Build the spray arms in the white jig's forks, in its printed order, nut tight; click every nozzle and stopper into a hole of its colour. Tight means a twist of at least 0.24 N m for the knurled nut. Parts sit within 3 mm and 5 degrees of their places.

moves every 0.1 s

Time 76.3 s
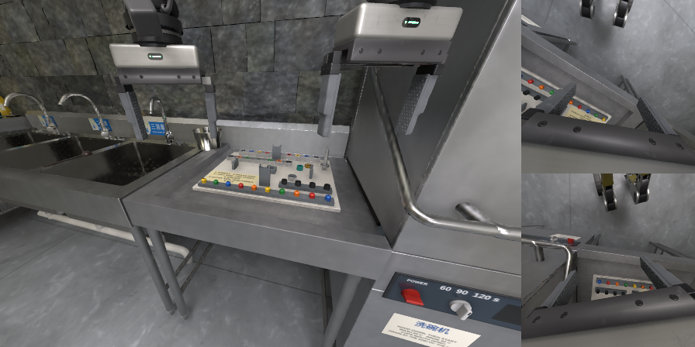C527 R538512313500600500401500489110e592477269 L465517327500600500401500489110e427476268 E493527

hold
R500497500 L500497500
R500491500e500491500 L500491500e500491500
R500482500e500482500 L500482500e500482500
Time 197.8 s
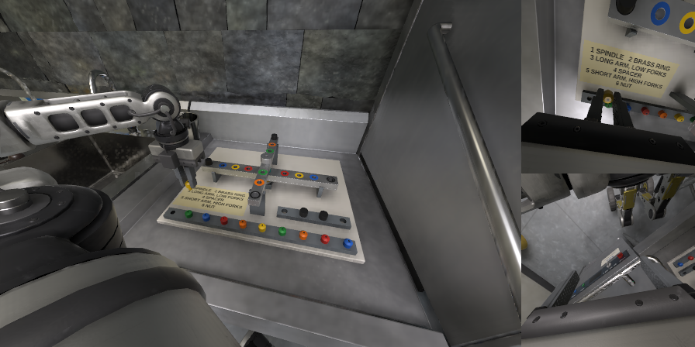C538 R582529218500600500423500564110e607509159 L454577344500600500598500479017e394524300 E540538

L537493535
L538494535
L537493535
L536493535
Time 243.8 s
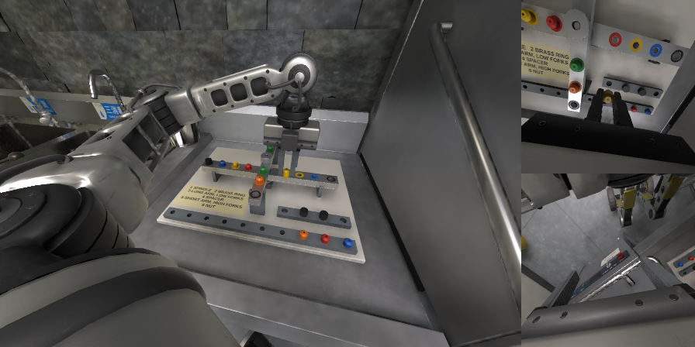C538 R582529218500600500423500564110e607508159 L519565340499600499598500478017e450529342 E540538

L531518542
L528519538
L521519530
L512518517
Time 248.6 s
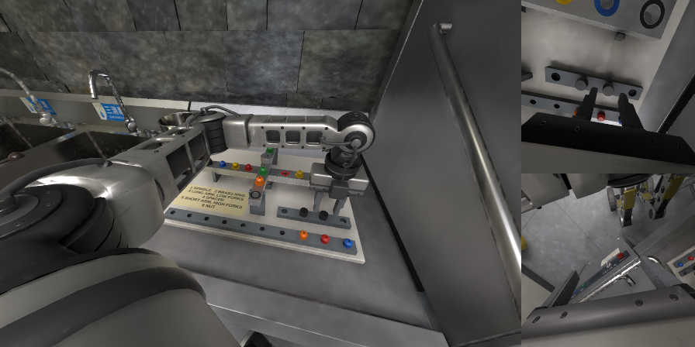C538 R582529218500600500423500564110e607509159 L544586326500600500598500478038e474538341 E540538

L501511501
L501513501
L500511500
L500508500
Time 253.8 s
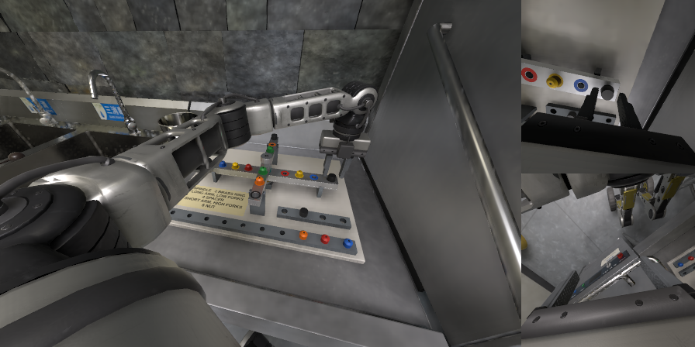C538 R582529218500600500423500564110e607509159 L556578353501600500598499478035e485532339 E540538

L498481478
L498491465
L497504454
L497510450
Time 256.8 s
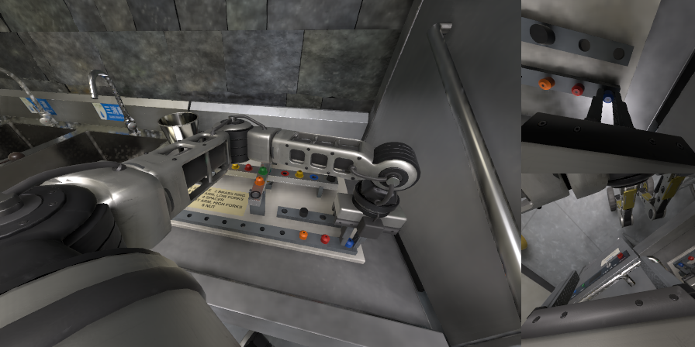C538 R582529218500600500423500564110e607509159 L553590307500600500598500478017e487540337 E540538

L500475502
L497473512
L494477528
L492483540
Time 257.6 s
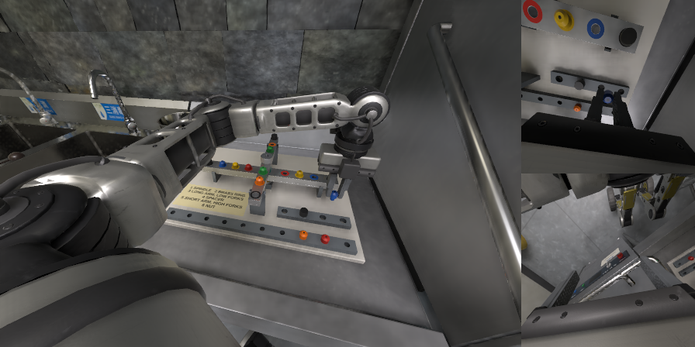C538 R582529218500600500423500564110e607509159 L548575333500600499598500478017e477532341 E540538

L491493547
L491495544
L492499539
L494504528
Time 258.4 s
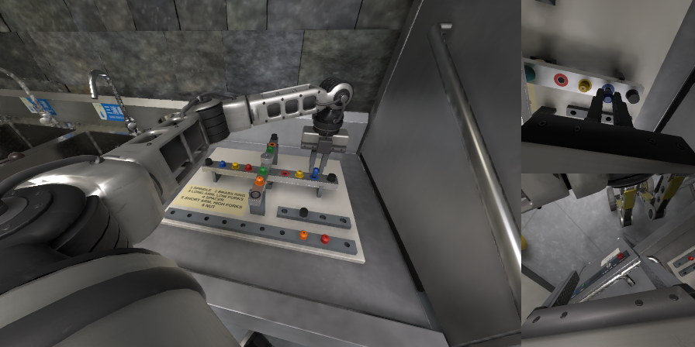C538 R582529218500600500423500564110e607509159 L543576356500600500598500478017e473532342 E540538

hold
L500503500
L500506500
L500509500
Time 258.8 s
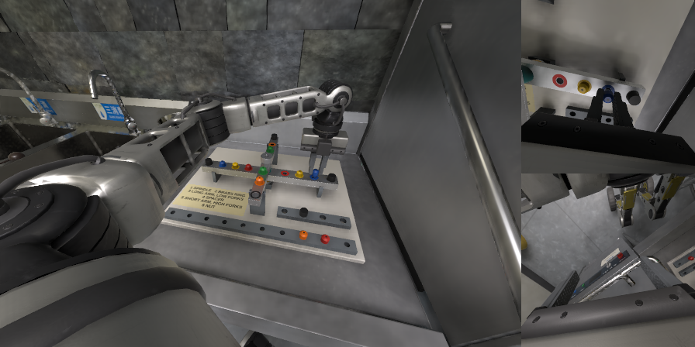C538 R582529218500600500423500564110e607509159 L543578356500600500598500478017e473532342 E540538

L500511500
L500513500
L500518500500500500500
L500519500
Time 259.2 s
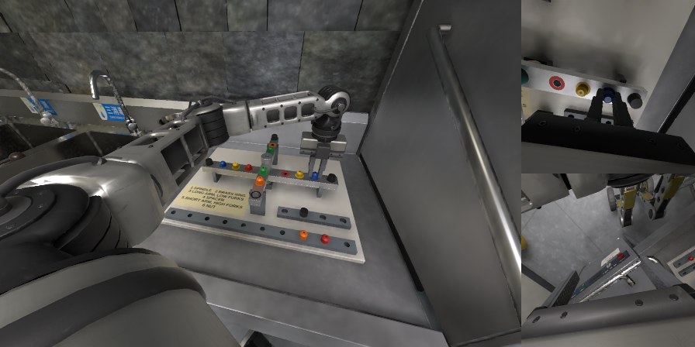C538 R582529218500600500423500564110e607509160 L543580356501600501598499479017e473534342 E540538

L500521500
L500518500
L500516500
L500510500
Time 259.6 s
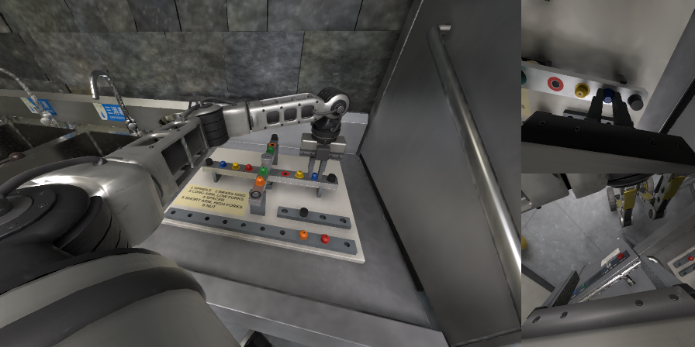C538 R582529218500600500423500564110e607509160 L543581357501600501598500479017e473534342 E540538

L500504500
L500501500
L500499500
hold
hold
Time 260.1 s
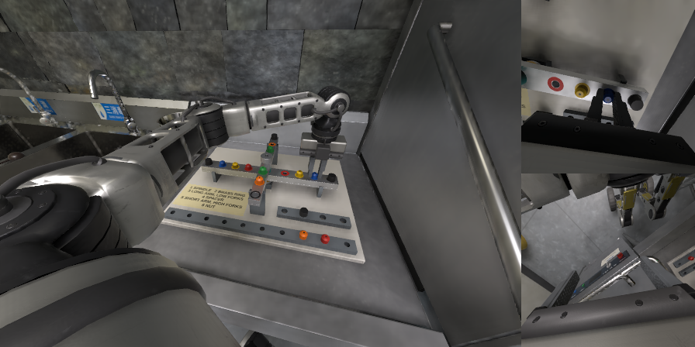C538 R582529218500600500423500564110e607509159 L543581356500600500598500478017e473534342 E540538

L500498500500500500515
hold
L500499500
hold
L500498500
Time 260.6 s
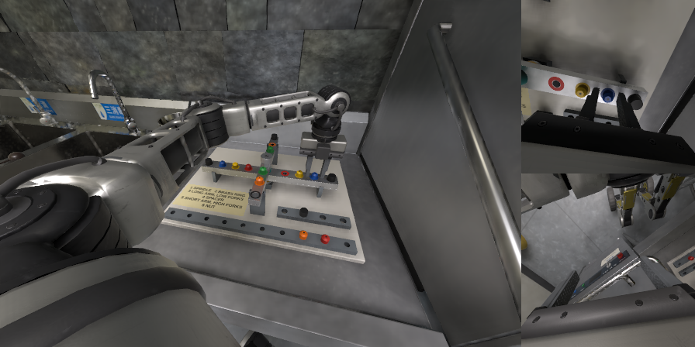C538 R582529218500600500423500564110e607509159 L543581356500600500598500479032e473534342 E540538

L500492499
L500485494500500500503
L499480484
L498485471
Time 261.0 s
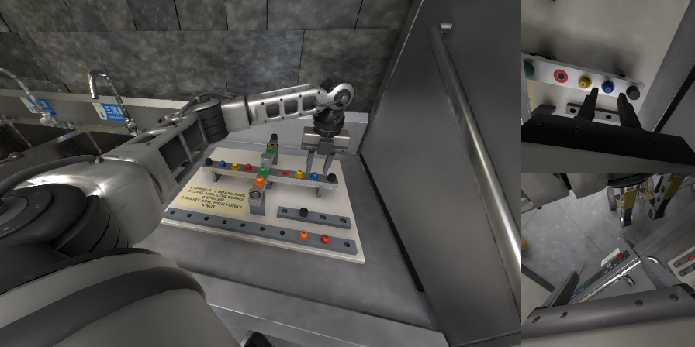C538 R582529218500600500423500564110e607509159 L543575353500600500598500478035e472531342 E540538

L497498459
L497508452
L497510450
L497510449
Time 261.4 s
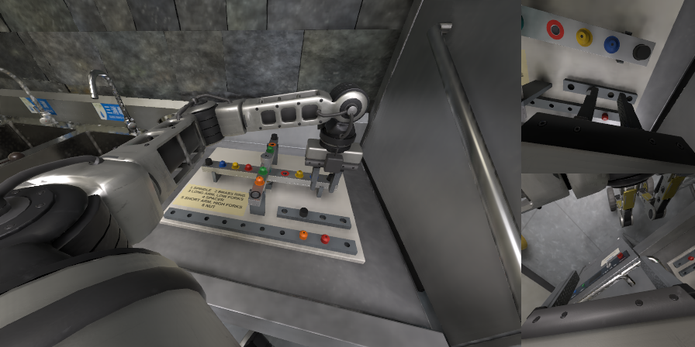C538 R582529218500600500423500564110e607509159 L542576333500600501598500479035e471533342 E540538

L497511450
L496512453
L497514459
L498515471
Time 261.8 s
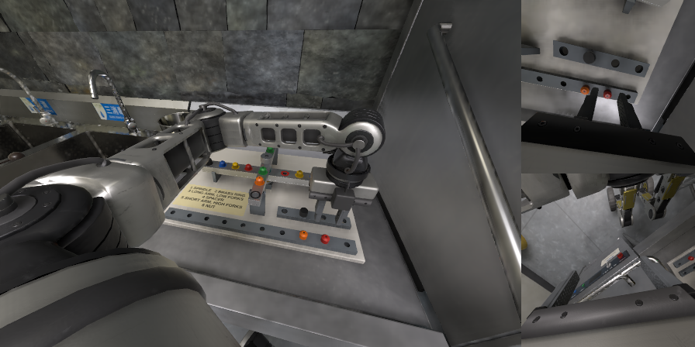C538 R582529218500600500423500564110e607509159 L540581312501600501598500479035e475537341 E540538

L499514487
L500510497
L500505500
hold
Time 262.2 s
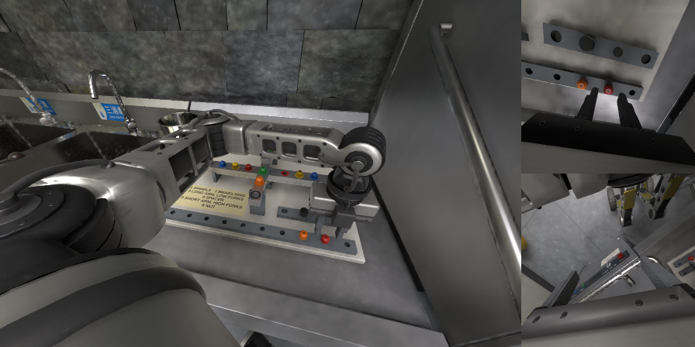C538 R582529218500600500423500564110e607509159 L540586309500600500598500478035e475539341 E540538

hold
L500500500
hold
L500501500
L501504501
L501509501e500500500
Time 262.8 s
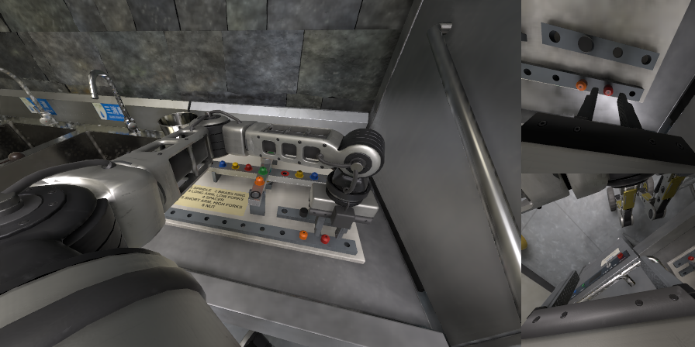C538 R582529218500600500423500564110e607509159 L540587309500600500598500478035e475540341 E540538

L501513501
L501513501
L500510500
L500506499
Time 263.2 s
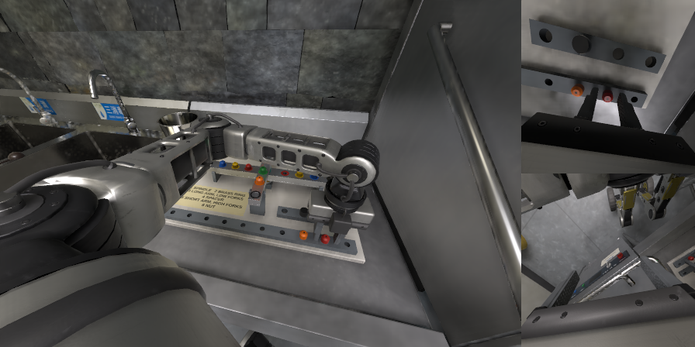C538 R582529218500600500423500564110e607508159 L540592309500600500598500479035e475541340 E540538

hold
hold
L500500500500500500465
hold
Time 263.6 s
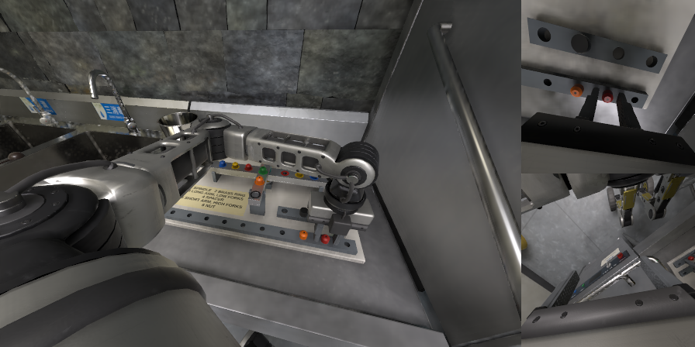C538 R582529218500600500423500564110e607509159 L540592309500600500598500479019e475541340 E540538

hold
hold
L500499500
L500494500
L500487501
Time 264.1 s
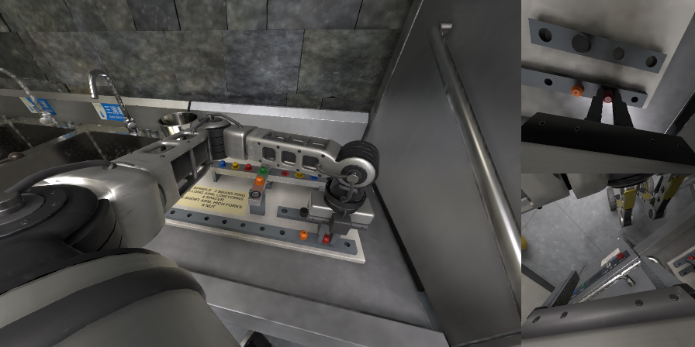C538 R582529218500600500423500564110e607508159 L540591309500600500598500479017e475541340 E540538

L499477503
L497470507
L492474522
L486482538
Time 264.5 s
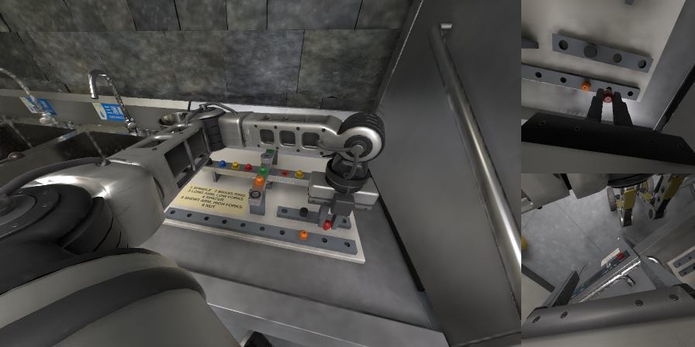C538 R582529218500600500423500564110e607509159 L538580314500600501598500479017e472535342 E540538

L483489546
L482491547
L482492548
L482493548
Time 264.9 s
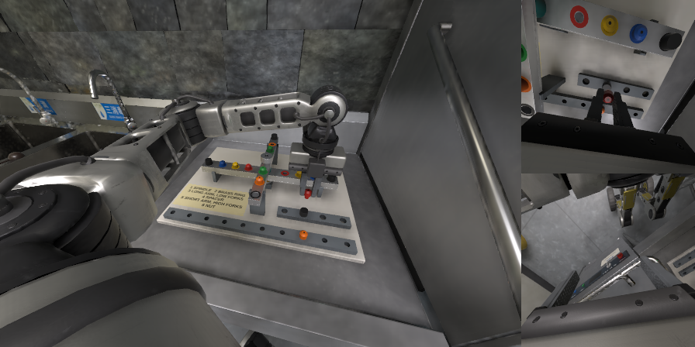C538 R582529218500600500423500564110e607509159 L531576335500600500598500479017e460533343 E540538

L482494547
L482494546
L484496543
L487500536
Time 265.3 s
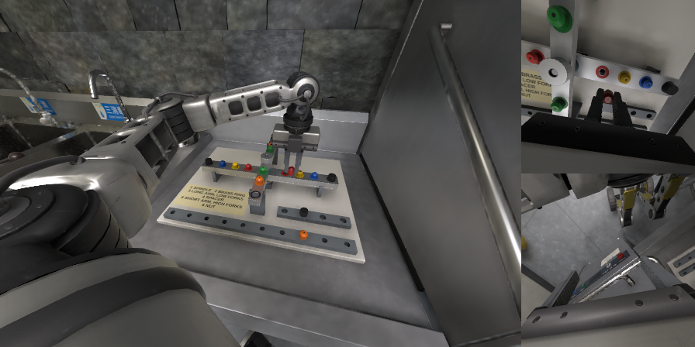C538 R582529218500600500423500564110e607509159 L523573355500600500598500479017e453532342 E540538

L492506521
L497510508
L500508502
hold
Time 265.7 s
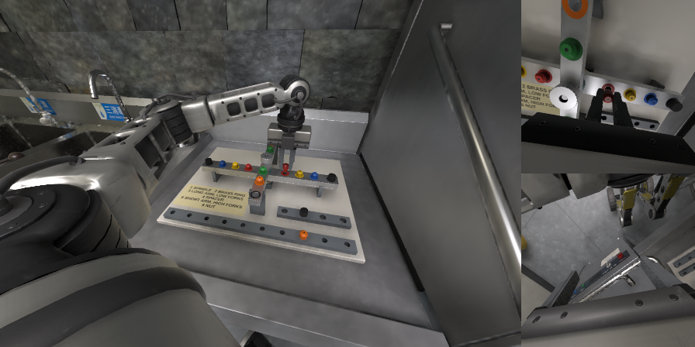C538 R582529218500600500423500564110e607509159 L521576361500600500598500479017e452533342 E540538

hold
L500500499
L500501499
L500504500
L500508501
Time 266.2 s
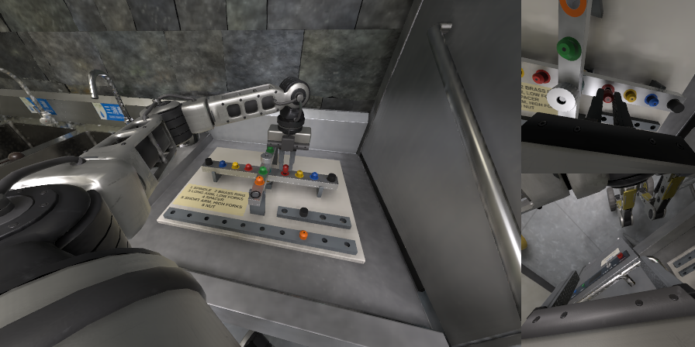C538 R582529218500600500423500564110e607509159 L521577361500600500598500479017e452533342 E540538

L500513501
L500516500
L500518500
L500520500
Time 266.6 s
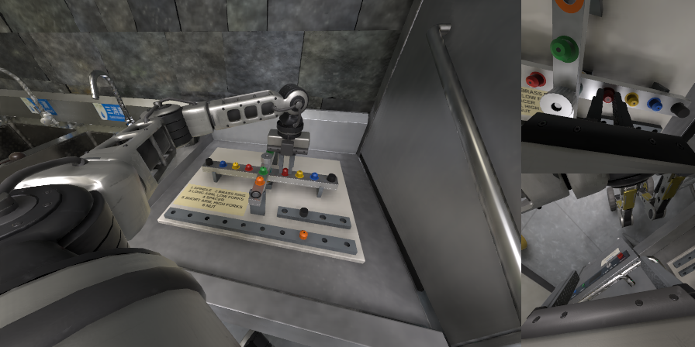C538 R582529218500600500423500564110e607509160 L521581361501600501598499479017e452535343 E540538

L500519500
L500515500
L500509500
L500503500
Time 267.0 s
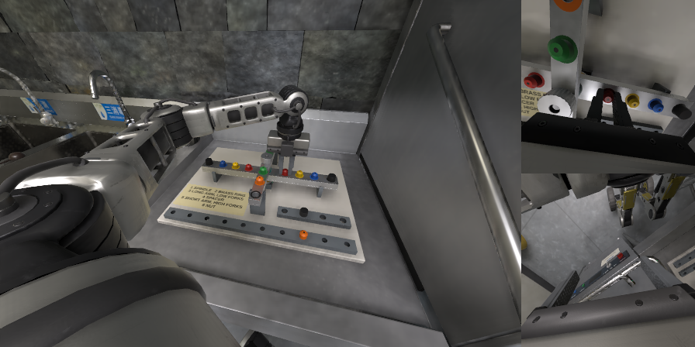C538 R582529218500600500423500564110e607509160 L521581361501600501598500479017e452535342 E540538

L500500500
L500498500
hold
hold
L500498500499500500515
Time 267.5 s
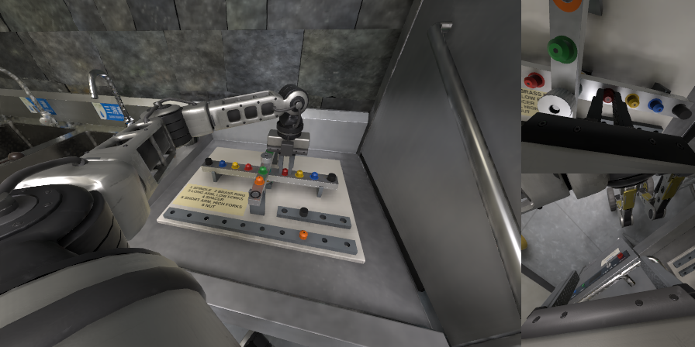C538 R582529218500600500423500564110e607508159 L521581361500600500598500479017e452535342 E540538

hold
hold
hold
L500497500
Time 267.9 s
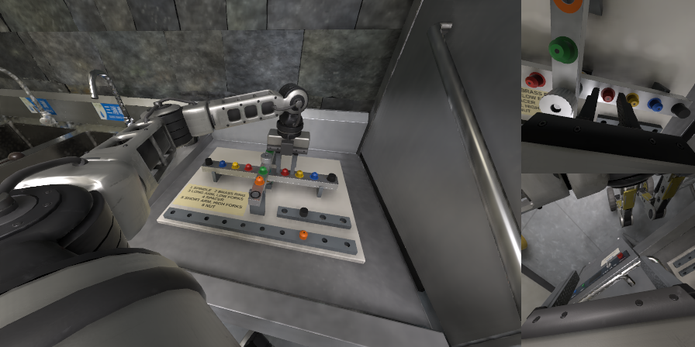C538 R582529218500600500423500564110e607508159 L521580361500600500598500479032e452535342 E540538

L500492500
L502486495500500500506
L504481486
L508486475
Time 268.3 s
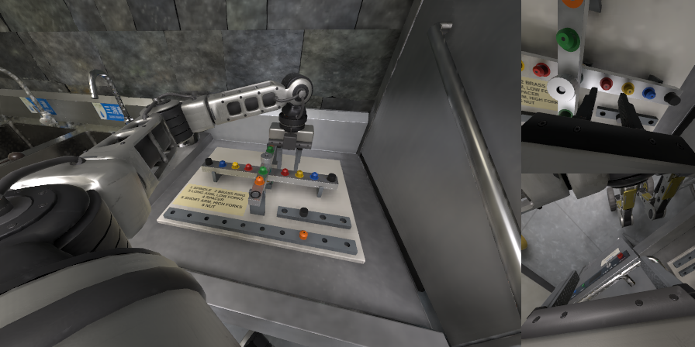C538 R582529218500600500423500564110e607508159 L522574357501600500598499479038e452533342 E540538

L512500463e507497501
L514511456
L514514454
L513516458
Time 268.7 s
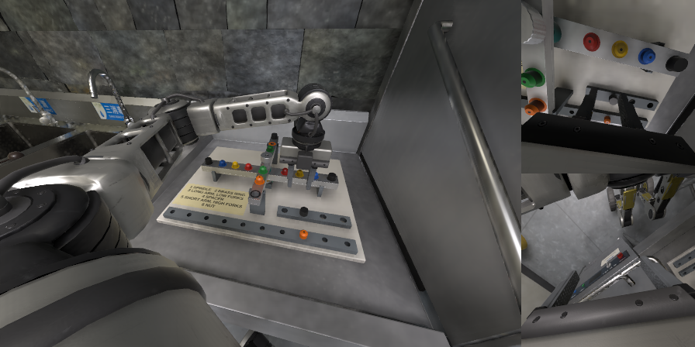C538 R582528218500600500423500564110e607508160 L528577338500600500598500478038e456533343 E540538

L511517465
L508517475
L503515488
L500511497
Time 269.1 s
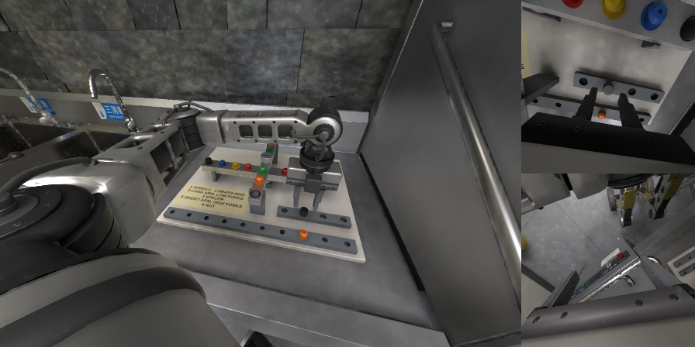C538 R582528218500600500423500564110e607508159 L531584329500600500598500479038e460536342 E540538

hold
hold
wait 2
L501503501
L501506501
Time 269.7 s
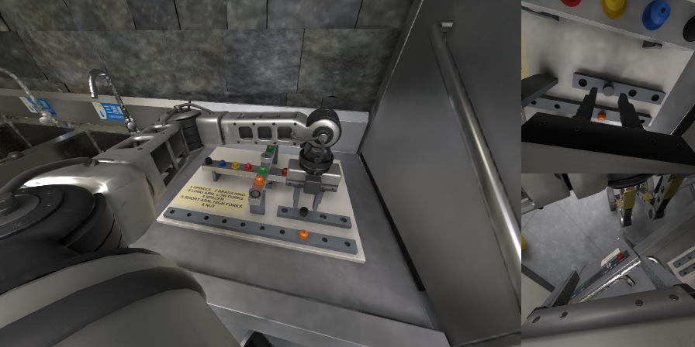C538 R582528218500600500423500564110e607508159 L531585329500600500598499479038e460537342 E540538

L501510500
L501513500
L501512500
L500508500
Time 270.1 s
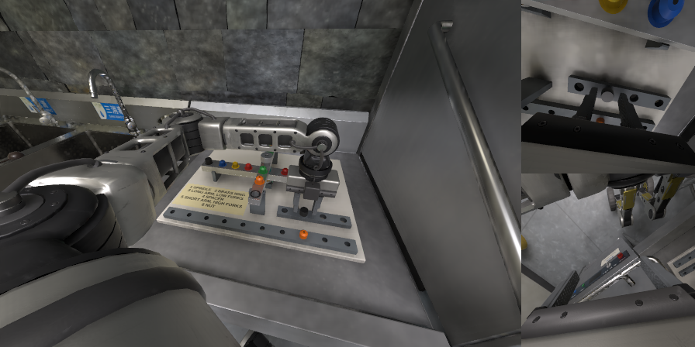C538 R582528218500600500423500564110e607508159 L531590329500600500598499479038e460539342 E540538

hold
hold
L500500500500499500462
hold
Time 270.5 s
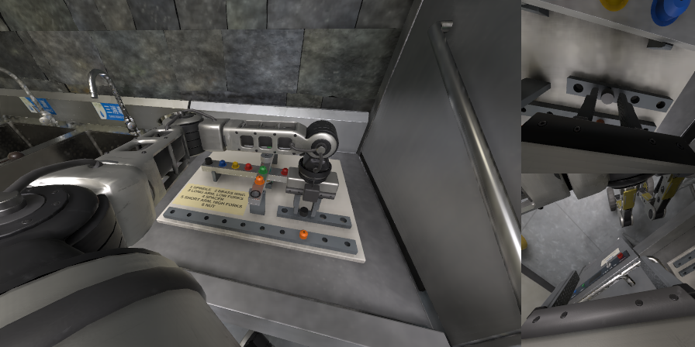C538 R582528218500600500423500564110e607508159 L531591329500600500598500479022e460540342 E540538

hold
hold
L500499500
L500495500
L500489500
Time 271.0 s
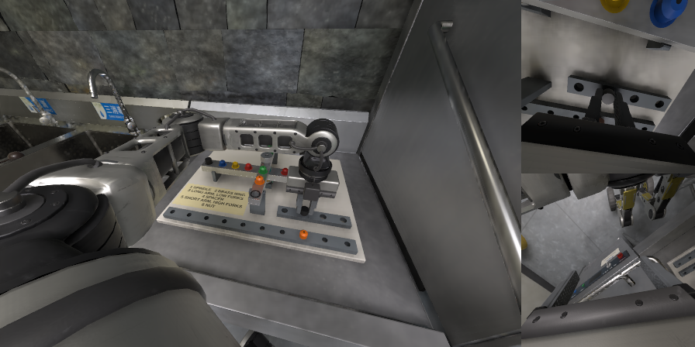C538 R582528218500600500423500564110e607508159 L531590329500600500598499479021e460539342 E540538

L500480500
L498472500
L488466499
L477466498
